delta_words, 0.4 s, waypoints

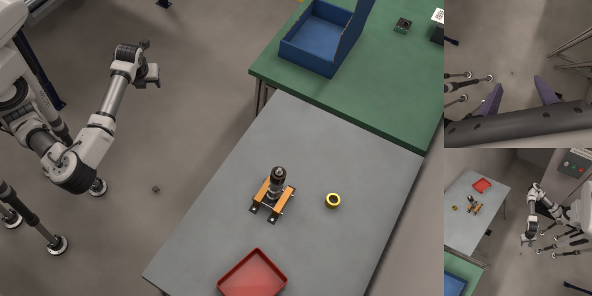R -252 1061 908, 6 94 35, 100 -5 -2, 62. Base. Camera 1932, 0 85 53, 100 0 0

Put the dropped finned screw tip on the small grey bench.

R down 100 B500500500
